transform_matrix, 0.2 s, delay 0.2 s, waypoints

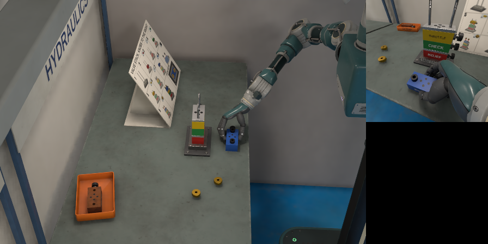R 452 -90 29, -1 57 -82, 100 2 0, 41, tips 15 18 124, 21 74 126, 4 74 125, -13 73 122, -28 90 109. Base. Camera 525 1407 1334, 6 -77 -64, -100 -7 -1
matrix: -0.014 1.000 -0.008 0.452 0.823 0.016 0.568 -0.090 0.568 0.001 -0.823 0.029; gripper: 0.041; thumb: 0.015 0.018 0.124; index: 0.021 0.074 0.126; middle: 0.004 0.074 0.125; ring: -0.013 0.073 0.122; little: -0.028 0.090 0.109
base: 0.000 0.000 0.000

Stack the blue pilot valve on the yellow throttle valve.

matrix: -0.015 1.000 -0.011 0.452 0.823 0.018 0.568 -0.090 0.568 0.000 -0.823 0.079; gripper: 0.025; thumb: 0.020 0.064 0.106; index: 0.020 0.048 0.117; middle: 0.004 0.060 0.121; ring: -0.012 0.066 0.120; little: -0.028 0.086 0.110
base: 0.000 0.000 -0.001
